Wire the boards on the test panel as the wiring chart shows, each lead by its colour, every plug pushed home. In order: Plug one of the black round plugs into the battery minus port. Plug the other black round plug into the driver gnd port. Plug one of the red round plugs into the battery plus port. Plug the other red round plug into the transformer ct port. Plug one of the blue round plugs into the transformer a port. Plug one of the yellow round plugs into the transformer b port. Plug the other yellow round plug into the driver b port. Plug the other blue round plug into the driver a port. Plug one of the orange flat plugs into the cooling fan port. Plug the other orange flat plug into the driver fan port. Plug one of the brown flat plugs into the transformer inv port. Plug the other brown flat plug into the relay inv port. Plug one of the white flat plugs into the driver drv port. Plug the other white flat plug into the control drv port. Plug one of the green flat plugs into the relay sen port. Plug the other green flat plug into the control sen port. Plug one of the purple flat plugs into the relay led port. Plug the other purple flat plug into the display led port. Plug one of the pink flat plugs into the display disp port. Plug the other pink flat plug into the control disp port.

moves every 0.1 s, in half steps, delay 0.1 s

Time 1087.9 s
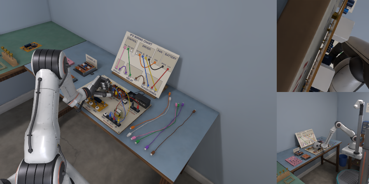C542 R484715486594527519481498598001t522551654i526581658m509564589r486561580l469559572e437604390

R474470493t501497500i499507499m500497511r500499507l501497508
R474462493i500501500m500500509r500499504l500499505
R474450493t501500500i500498500m500501506r500500503l500500504
R474446493m500500503l501500502
R483462495m500500502r500500503l501500502
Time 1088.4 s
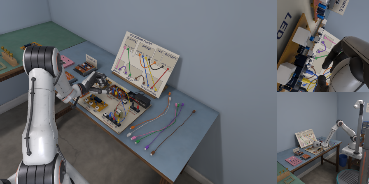C542 R476704485594527520480498598007t524546654i525588657m509562604r486558589l469557581e433597382

Ri500499500r500500503l501500502
Rr500500503l500500502
Rm499500501r500499502
Rr500499502l500499501
Rl501499501
R499498498
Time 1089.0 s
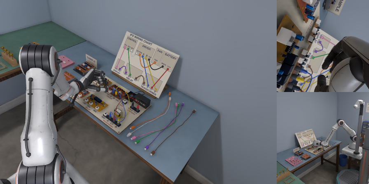C542 R476702485594527519480498598007t524546654i525588657m509561605r486557593l469556584e433596382

hold
hold
hold
R510460490501498514500
R519424479501496527500
R537416460499498534500
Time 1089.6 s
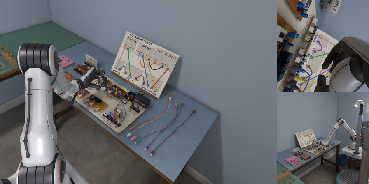C542 R476697484592533521480496598007t524546654i525588657m508561605r486557594l470555585e434593379

R551436443496500537500
R564458433495502538500
R569476426493506536500
R570488425493508536500
R570494425496510537500
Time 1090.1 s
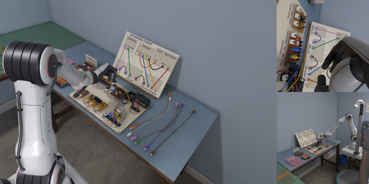C542 R492687466575564517484493598007t524546654i525588657m508561605r486557594l470555585e445575346

R569498426496512537500
R567500430498514535500
R567500430499514534500
R564506433498514532500
R548510448499510527500
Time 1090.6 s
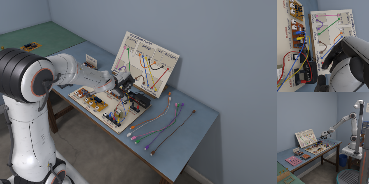C542 R507688448553584510496491599007t524546654i525588657m508561605r486557594l470555585e447572333

R532514466498508520500
R524520473499508514500
R524518475499506511500
R524516475500506513500
R532526466499506521500
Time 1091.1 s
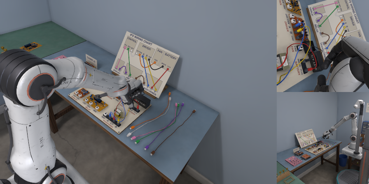C542 R515691440538592506504492600007t524546654i525588657m508561605r486557594l470555585e449572332

R540540457498508530500
R543548455498510535500
R538550458498510535500
R535554464499510537500
R530558468501508536500
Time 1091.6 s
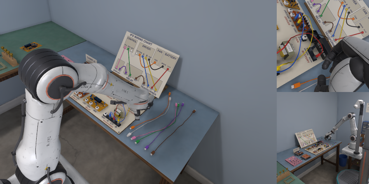C542 R524705428506600503515496599007t524546654i525588657m508561605r486557594l470555585e462576339

R524560475501506536500
R515560483502504534500
R508540491502502522500
hold
R499496498
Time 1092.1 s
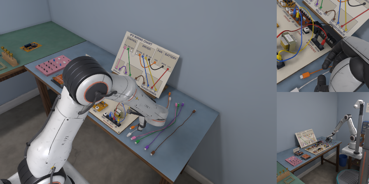C542 R527717425482598505518499598007t524546654i525588657m508561605r486557594l470555585e477582345

R497496497499500498500i501500500
hold
hold
Ri499499500
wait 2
R498500501
hold
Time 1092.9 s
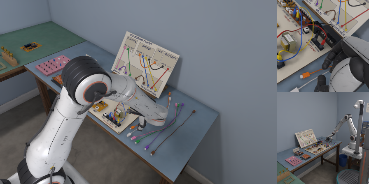C542 R526717424483598504518499598006t524546654i525587657m508561605r486557594l470555585e477582346

hold
hold
R495514517
R492530532
R493538529
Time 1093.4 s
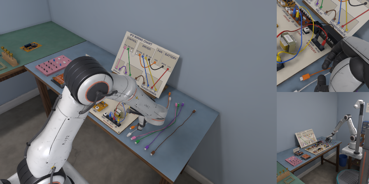C542 R526719427483598504518499598006t524546654i525587657m508561605r486557594l470555585e478583347

R495532517500500500500
R498526507
R500520500
R500512497
hold
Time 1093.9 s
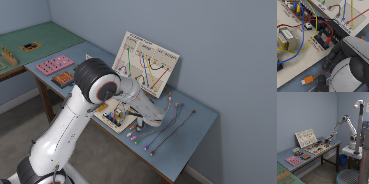C542 R525727431482598503518500598006t525547654i525587657m508561605r486557594l470555585e483588352

R499500498
hold
Rt499502501i500497500
Rt500504501i501495500
Rt500504500i501495500
Rt500504500i501494500
Ri500495500
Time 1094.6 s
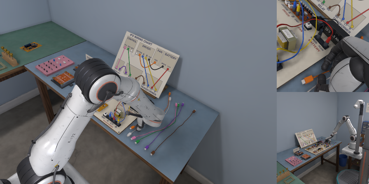C542 R525727431483598504518500598001t525550655i526583657m508561605r486557594l470555585e483588352

Rt500503500i500495500
Rt500503500i500495500
Rt500504500i501494500
Rt500504500i501494499
Rt500504500i501494499
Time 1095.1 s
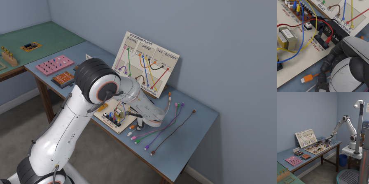C542 R525727431483598504518500598000t525554655i527576657m508561605r486557594l470555585e483588352

Rt499504500
Rt499504500i500497499
Rt499505499
Rt500502498i500496497
Rt500506497i501493496m500501497r500500497l500501497
